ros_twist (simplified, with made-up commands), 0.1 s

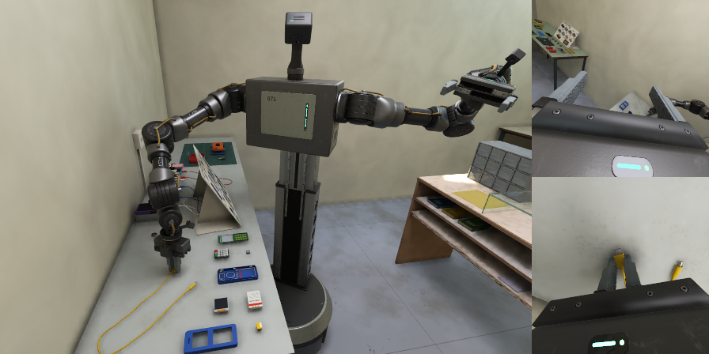R 576 -235 13, 7 1 -100, -8 100 0, 15. L 349 519 612, 91 -41 -11, -38 -90 20, 110. Base. Camera 1130 327 696, -84 -34 -41, -39 92 2

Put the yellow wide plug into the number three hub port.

right_twist: {linear: {x: -0.069, y: -0.040, z: 0.130}, angular: {x: -0.05, y: 0.13, z: 0.52}}
right_gripper: {position: 0.000}
left_twist: {linear: {x: 0.000, y: 0.000, z: 0.000}, angular: {x: 0.00, y: 0.00, z: 0.00}}
left_gripper: {position: 0.110}
cmd_vel: {linear: {x: 0.000, y: 0.000}, angular: {z: 0.00}}
